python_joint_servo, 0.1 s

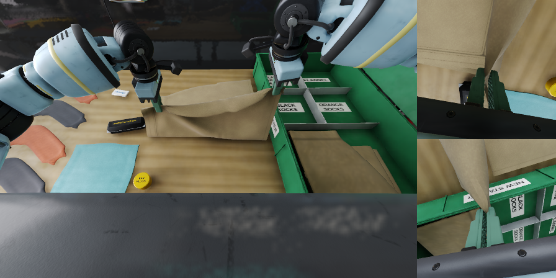R joints 120 36 -89 100 -96 102 -28, 525 -202 221, 14 -21 -97, 99 2 14, 4. L joints 103 34 -78 92 -98 97 -32, 533 173 138, 0 0 -100, -100 -1 0, 8. Torso joints 441. Base. Head 0 58. Camera 162 0 518, 53 0 -85, 0 -100 0
right.servo_j([2.098, 0.620, -1.550, 1.739, -1.669, 1.775, -0.482])
right.gripper.move(0.004)
left.servo_j([1.796, 0.589, -1.359, 1.609, -1.713, 1.693, -0.560])
left.gripper.move(0.008)
torso.move(0.441)
base.move(0.000, 0.000, 0.000)
head.move(0.002, 1.010)

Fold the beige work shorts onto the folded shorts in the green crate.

right.servo_j([2.101, 0.624, -1.549, 1.750, -1.667, 1.778, -0.474])
right.gripper.move(0.000)
left.servo_j([1.797, 0.593, -1.357, 1.621, -1.712, 1.696, -0.553])
base.move(0.047, 0.001, 0.000)
